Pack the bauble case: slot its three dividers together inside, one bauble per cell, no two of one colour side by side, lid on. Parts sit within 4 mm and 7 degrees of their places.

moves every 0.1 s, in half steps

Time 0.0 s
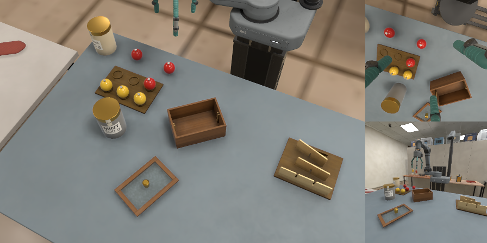C559 R481716478493600502586505552128e519650524

hold
B500505500
B500518500
B500533500
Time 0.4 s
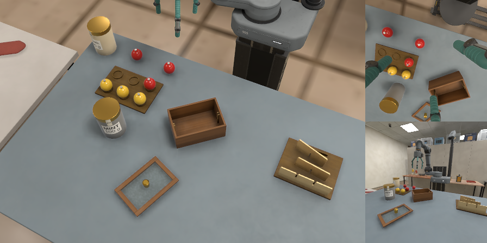C559 R484716477493600502586505552128e522650523

B500541500
B500540500
B500530501
hold
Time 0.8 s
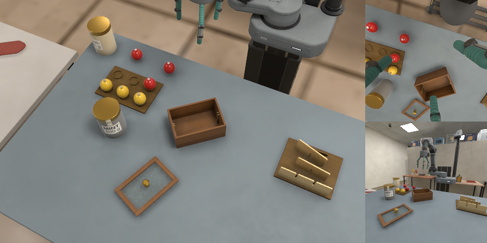C559 R500716468492600502585506552128e537650515

hold
hold
hold
hold
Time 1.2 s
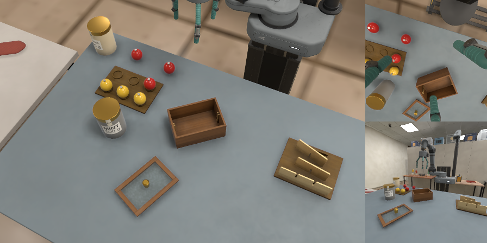C559 R498716469493600502585505552128e537650515

hold
hold
hold
hold
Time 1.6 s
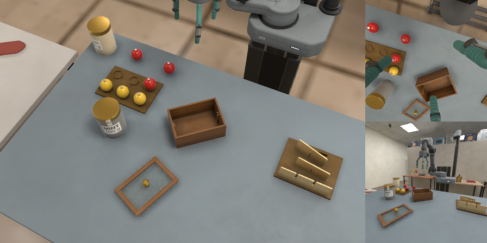C559 R498716469493600502585505552128e537650515

hold
R515504481500502497460
R529510462499504493460
R540518442497508492460
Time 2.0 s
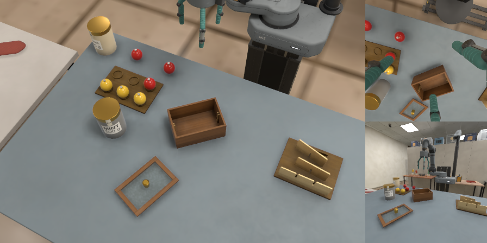C559 R502718463496600501587503550120e536651513

R550522429497510489460
R560522422497510489460
R561522417496510487460
R563524416494510486460
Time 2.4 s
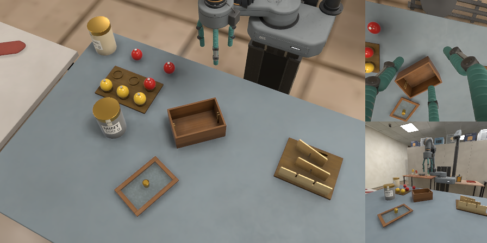C559 R515723446505600499591496542085e534652502

R563524416494510486460
R563524416494510486460
R563524416494510486467
R561524417494510486500
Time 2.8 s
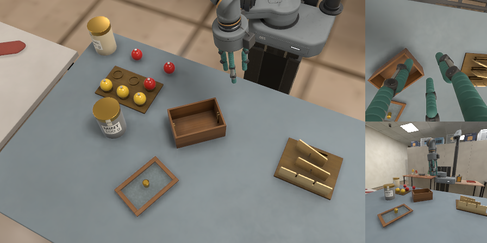C559 R529728427515599496593487535049e534654488

R561526415494510486500
R561526415494510486500e501526436
R561526415494510486500
R561526417494512486500
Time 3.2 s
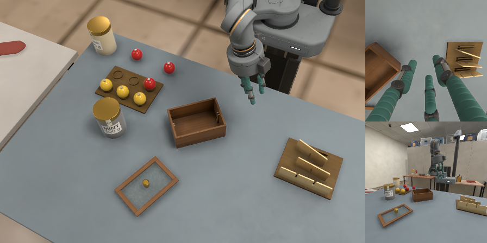C559 R543734408525597492593478528039e534659473

R560526416493512487500
R561528415493510487500
R560528416494510486500
R559528415494512486500
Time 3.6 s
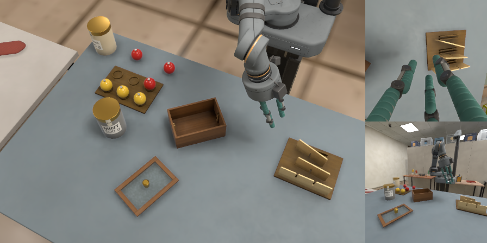C559 R555740392532594488593471523039e537665459

R559528415494512486500
R560530416493510487500
R559532415493510487500e516546443
R557534416494512486500
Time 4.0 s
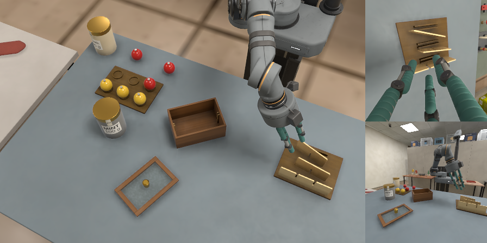C559 R570748371541589482591461515039e541674445

R556538417494512486500
R549538425493510487500
R542536437493510490500
R528532457494508494500
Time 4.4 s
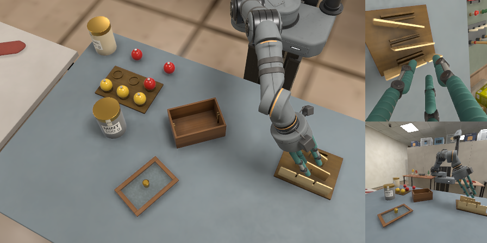C559 R581756356547585477588454510039e546684433

R514526474496504496500
R503516486
hold
hold
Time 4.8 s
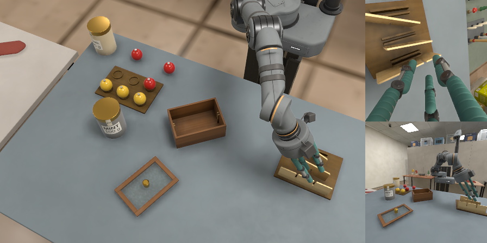C559 R582759354548584475588453509039e546687430

hold
R496522499499500501490
R494546497
R497554497
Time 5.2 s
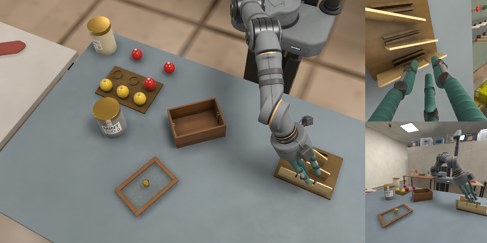C559 R581766354548584475588453510029e546690430

R499548499
R500534500499500499500
R499522501
R499510501
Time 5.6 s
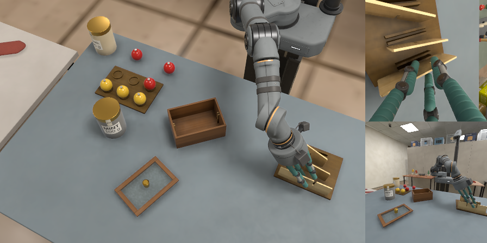C559 R581773354548584475588453510029e546694429

hold
hold
R500500500500500500471
R500500500
hold
